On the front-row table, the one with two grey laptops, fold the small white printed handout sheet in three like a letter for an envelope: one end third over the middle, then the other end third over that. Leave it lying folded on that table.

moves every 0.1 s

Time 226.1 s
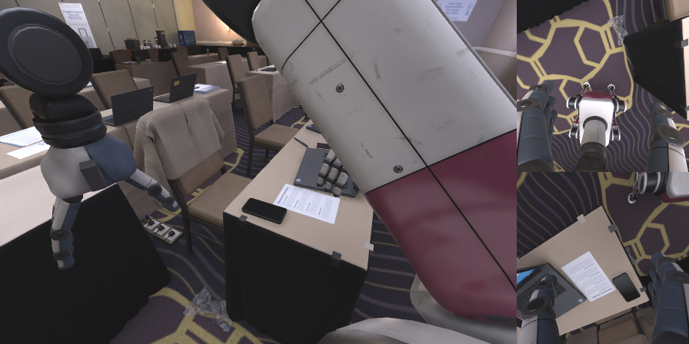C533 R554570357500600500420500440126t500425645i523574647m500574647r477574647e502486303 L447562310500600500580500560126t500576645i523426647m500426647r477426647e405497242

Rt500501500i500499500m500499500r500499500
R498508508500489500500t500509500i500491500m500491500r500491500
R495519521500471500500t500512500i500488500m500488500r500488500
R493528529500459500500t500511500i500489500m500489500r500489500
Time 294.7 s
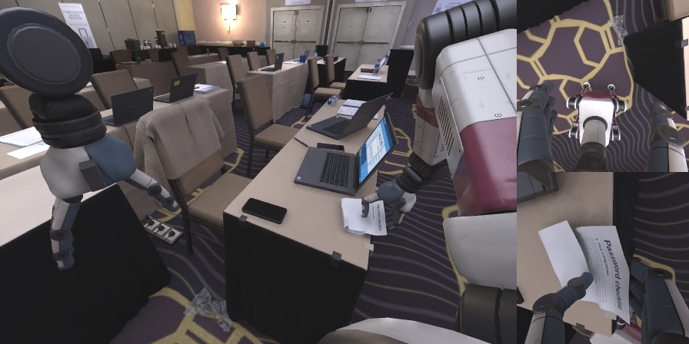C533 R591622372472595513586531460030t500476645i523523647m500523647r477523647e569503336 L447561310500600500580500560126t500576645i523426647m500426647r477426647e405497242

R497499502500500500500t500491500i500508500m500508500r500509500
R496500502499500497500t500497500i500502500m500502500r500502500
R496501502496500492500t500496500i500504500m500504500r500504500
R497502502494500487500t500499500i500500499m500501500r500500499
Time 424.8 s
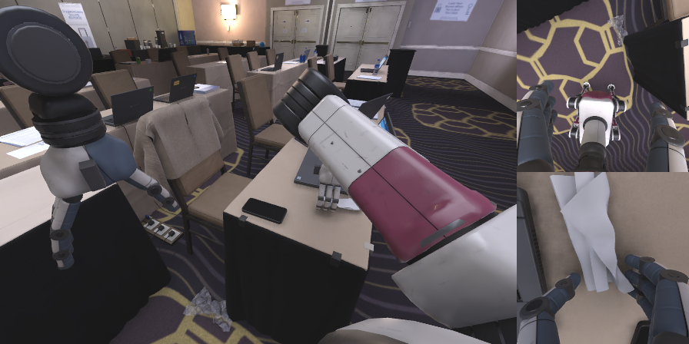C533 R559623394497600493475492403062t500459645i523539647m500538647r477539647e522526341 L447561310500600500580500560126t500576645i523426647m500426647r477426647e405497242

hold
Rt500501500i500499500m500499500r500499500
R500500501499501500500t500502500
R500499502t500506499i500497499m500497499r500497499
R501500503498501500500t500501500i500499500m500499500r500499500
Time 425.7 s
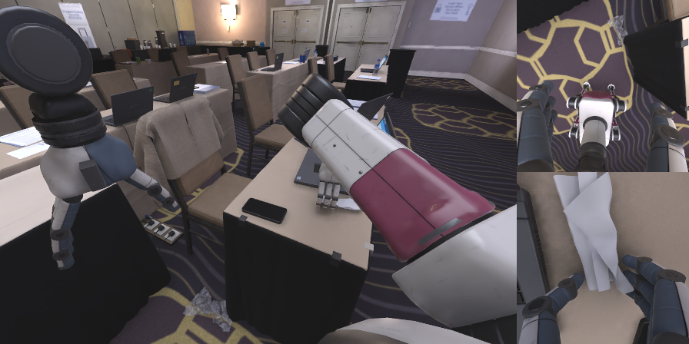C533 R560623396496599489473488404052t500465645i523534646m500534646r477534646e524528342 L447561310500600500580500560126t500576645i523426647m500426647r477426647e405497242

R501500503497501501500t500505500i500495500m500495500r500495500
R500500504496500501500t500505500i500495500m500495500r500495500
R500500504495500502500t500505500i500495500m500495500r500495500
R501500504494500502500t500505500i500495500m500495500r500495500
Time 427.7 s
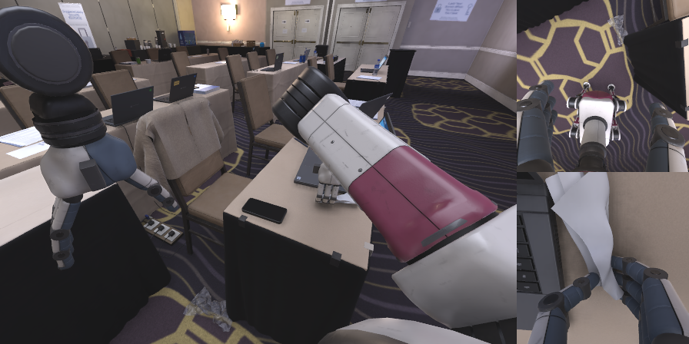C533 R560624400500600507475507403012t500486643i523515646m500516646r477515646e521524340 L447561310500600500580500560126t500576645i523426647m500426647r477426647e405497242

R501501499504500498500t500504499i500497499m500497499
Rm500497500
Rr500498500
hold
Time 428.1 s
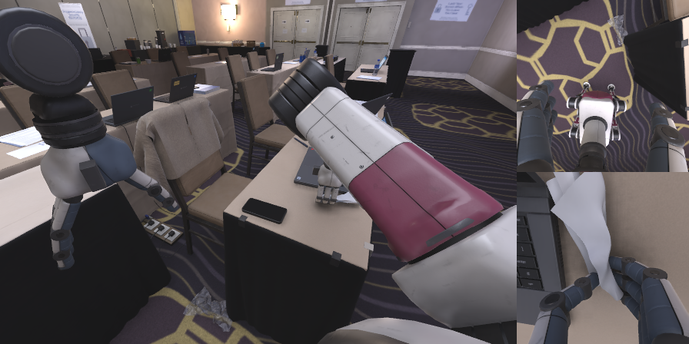C533 R560624400502599511475511404009t500488643i523514645m500515645r477514645e520522339 L447562310500600500580500560126t500576645i523426647m500426647r477426647e405497242

R500501500t500503499i500498500m500497500
hold
Ri500497500r500498500
Rt500503500m500497500
R500501499
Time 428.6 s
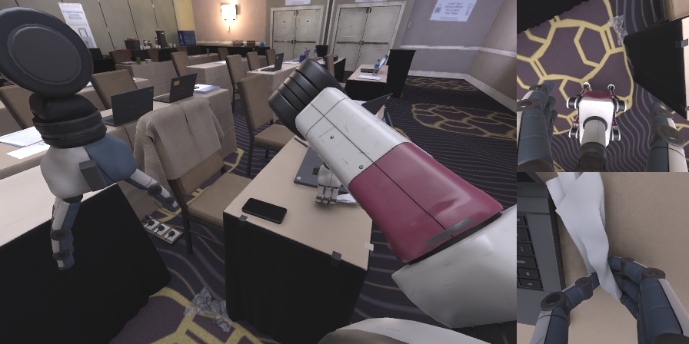C533 R560624399502599511475511404007t500489643i523513646m500513646r477513646e520523339 L447561310500600500580500560126t500576645i523426647m500426647r477426647e405497242

R500501495499499500500r500498499
R499501493498498500500t500501500
R498500492498498500500i500499500m500499500r500499500
R498499492498499501500t500499501
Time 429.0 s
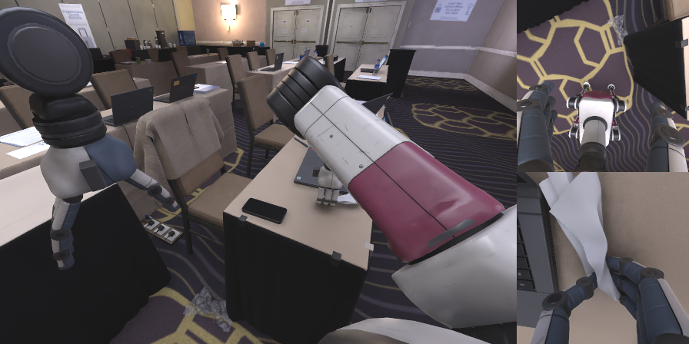C533 R559624396502600508477509403004t500490643i523512646m500511646r477511646e519522339 L447561310500600500580500560126t500576645i523426647m500426647r477426647e405497242

R498499491498499501500t500498501m500501501r500501501
R499500494i500500501
R499500497500499500500
hold
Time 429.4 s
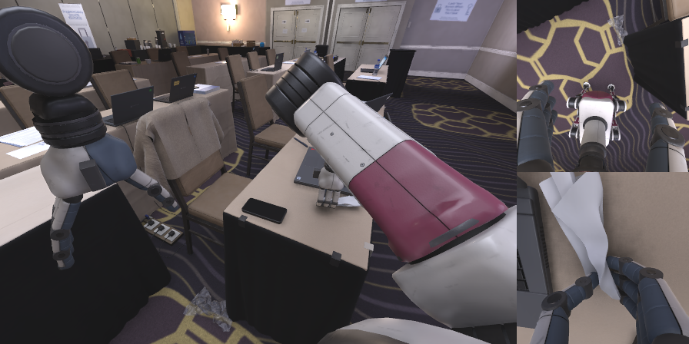C533 R559624394501600507479507403006t500488644i523512647m500512646r477512646e518520338 L447561310500600500580500560126t500576645i523426647m500426647r477426647e405497242

hold
Rt500499501
Ri500501500
R500499500501499500500t500497501i500502500m500502500r500502500
R500499500502499499500t500493500i500506500m500505500r500505500
R500499500t500495500i500504500m500504500r500504500
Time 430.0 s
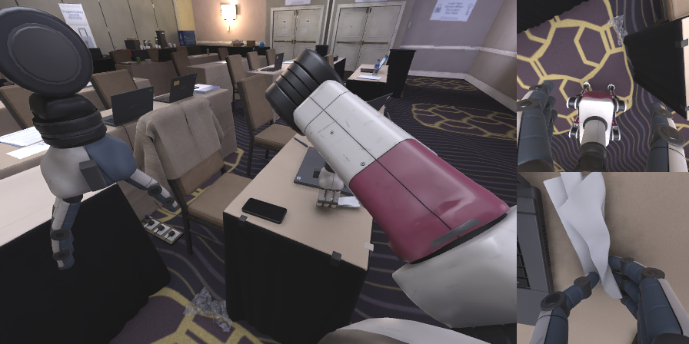C533 R559624394502600509480509403013t500485645i523515647m500515646r477515646e518520338 L447561310500600500580500560126t500576645i523426647m500426647r477426647e405497242

R500499500501500500500t500492500i500507500m500507500r500507500
R500498500t500496500i500503500m500504500r500504500
R500497500t500493500i500506500m500506500r500506500
R500496500500499500500t500496500i500504500
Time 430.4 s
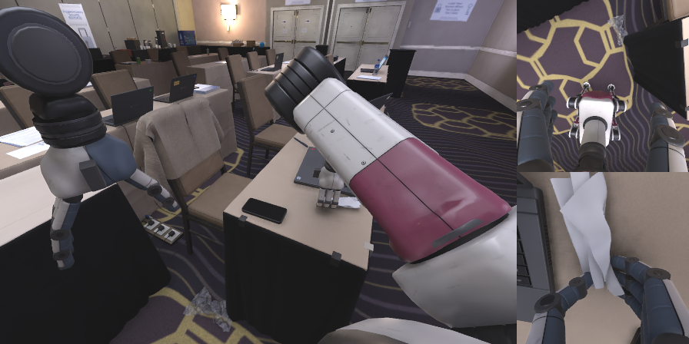C533 R559623394501600510480510403025t500478645i523520647m500520647r477520646e518519338 L447561310500600500580500560126t500576645i523426647m500426647r477426647e405497242

R501495500499499500500t500494500i500506500m500506500r500506500
R501494500i500504500m500504500r500504500
R501493501498499500500t500494500i500505500m500505500r500505500
R502492501498499500500
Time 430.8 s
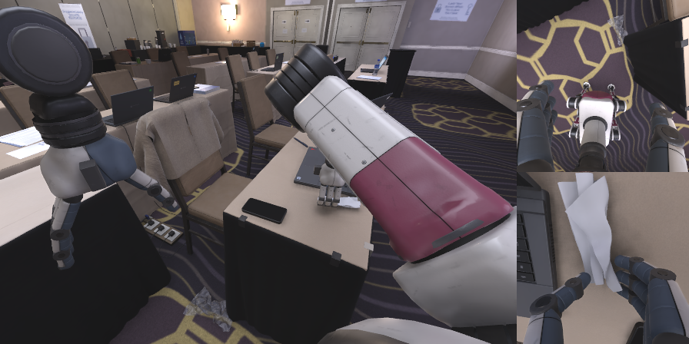C533 R559620394501600508481508402035t500473645i523526647m500526647r477526646e518518337 L447561310500600500580500560126t500576645i523426647m500426647r477426647e405497242

R503491500498499501500t500495500i500505500m500505500r500505500
R504489500498499501500t500496500
R507487500497500500500t500495500i500504500m500504500r500504500
R510485500498500500500i500504500m500504500r500504500
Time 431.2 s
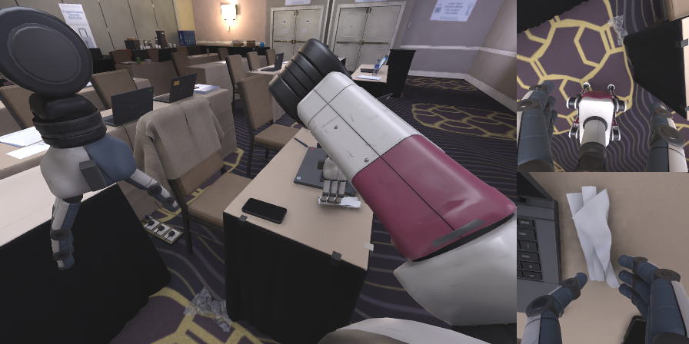C533 R561616394501600505482505402044t500469645i523530647m500530647r477530646e519516337 L447561310500600500580500560126t500576645i523426647m500426647r477426647e405497242

R513484500498500501500t500496500i500504500m500504500r500504500
R515484499t500496500i500504500m500504500r500504500
R515484498498500500500
R513485499
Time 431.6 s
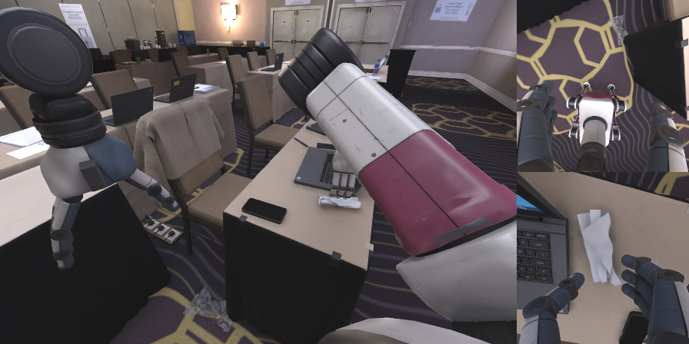C533 R567609394500600503482502402052t500465645i523534647m500534647r477534646e523513338 L447561310500600500580500560126t500576645i523426647m500426647r477426647e405497242

R508490500
Rt500499500
hold
hold
R499495497t500498500i500502500m500502500r500502500
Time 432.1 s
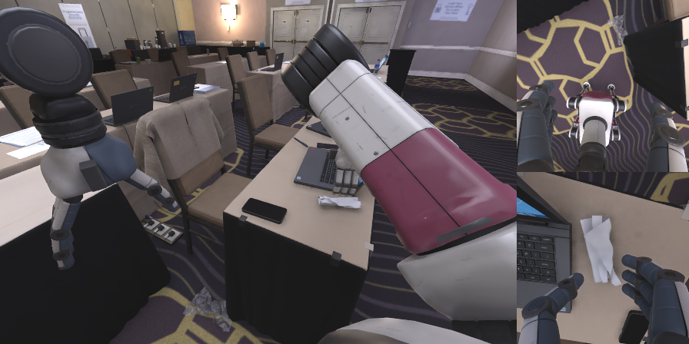C533 R569606394500600502482502402053t500464645i523534647m500535647r477534646e524512338 L447561310500600500580500560126t500576645i523426647m500426647r477426647e405497242

R497490494t500496500i500504500m500504500r500504500
R496487493t500496500i500504500m500504500r500504500
R496487493499500500500t500496500i500504500m500504500r500504500
R496488493t500496500i500504500m500504500r500504500
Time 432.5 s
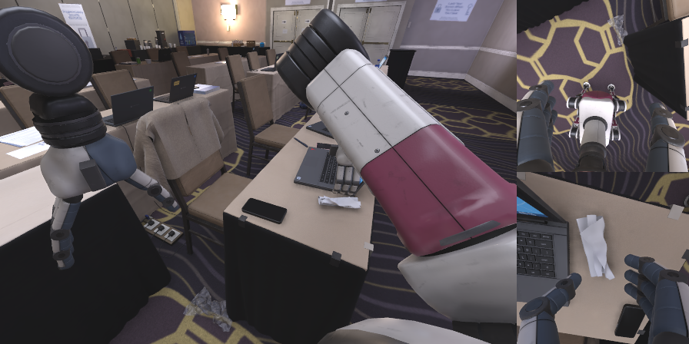C533 R568601391500600502482502402061t500460645i523539647m500539647r477539646e522509335 L447561310500600500580500560126t500576645i523426647m500426647r477426647e405497242

R496488492t500496500i500504500m500504500r500504500
R496487492t500495500i500504500m500504500r500504500
R497487492i500503500m500503500r500503500
R496488492t500495500i500504500m500504500r500504500
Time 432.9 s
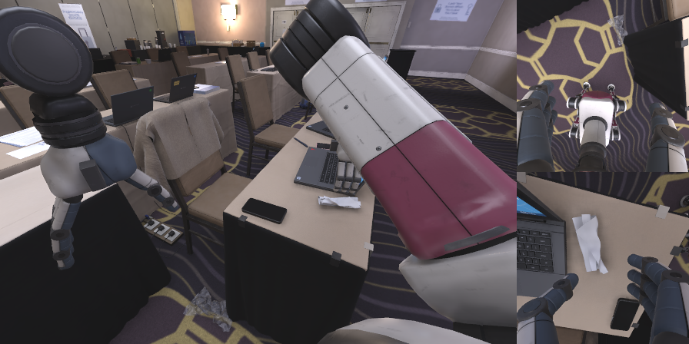C533 R566596387500600502482501402069t500456645i523543647m500543647r477543646e519505332 L447561310500600500580500560126t500576645i523426647m500426647r477426647e405497242

R496489493
R498493495
hold
R500500500
hold
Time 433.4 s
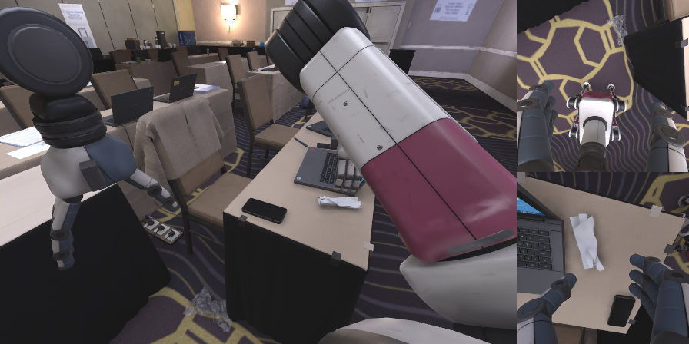C533 R565593386500600501482501402075t500453645i523545647m500545647r477545646e518502330 L447561310500600500580500560126t500576645i523426647m500426647r477426647e405497242

hold
hold
hold
hold
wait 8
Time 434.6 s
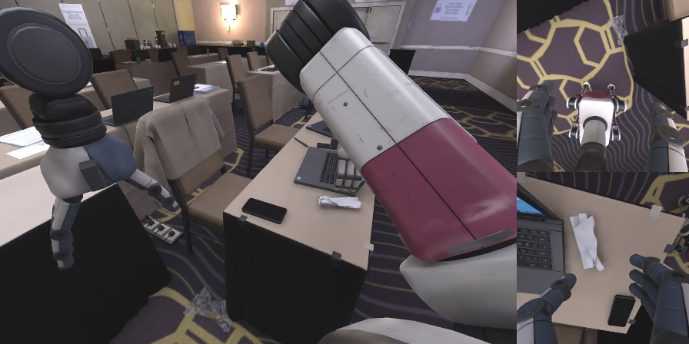C533 R565593386500600501482501402075t500453645i523545647m500545647r477545646e518502330 L447561310500600500580500560126t500576645i523426647m500426647r477426647e405497242

done
